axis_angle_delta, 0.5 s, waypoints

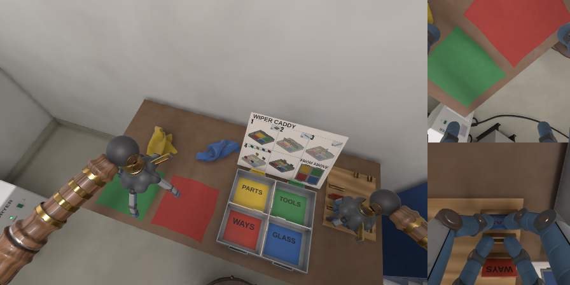R 662 -236 78, 0 0 -100, 70 71 0, 28, tips 0 -24 179, 24 0 179, 0 24 179, -24 0 179. L 486 537 278, 0 0 -100, 2 -100 0, 195, tips 0 110 179, 110 0 179, 0 -110 179, -110 0 179. Base. Camera 315 229 1090, 45 15 -88, 32 -95 0

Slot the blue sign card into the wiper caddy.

right position: 0.0 0.2 -2.4; rotation: 0.90 -0.42 -0.06 0.6; index: 0.0 0.0 0.0; middle: 0.0 0.0 0.0; ring: 0.0 -0.1 0.0
left position: 0.0 0.0 0.0
base: 0.0 0.0 0.0
